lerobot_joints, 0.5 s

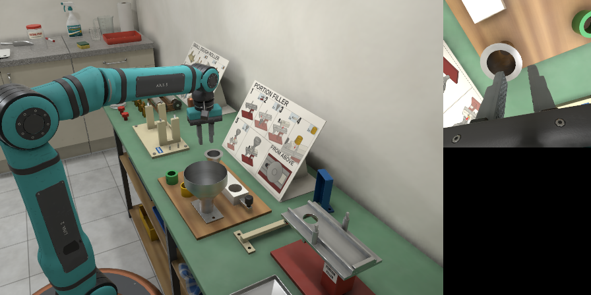R joints -46 -7 108 -1 78 -59, 430 372 148, 2 0 -100, -97 -25 -1, 27. Camera 431 -729 755, 4 86 -50, 100 -5 -1
{"j1.pos": -45.6, "j2.pos": -7.0, "j3.pos": 108.3, "j4.pos": -0.9, "j5.pos": 78.1, "j6.pos": -58.6, "grip.pos": 25}

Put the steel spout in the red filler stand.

{"j1.pos": -45.7, "j2.pos": -7.0, "j3.pos": 108.6, "j4.pos": -0.5, "j5.pos": 77.6, "j6.pos": -59.0, "grip.pos": 25}
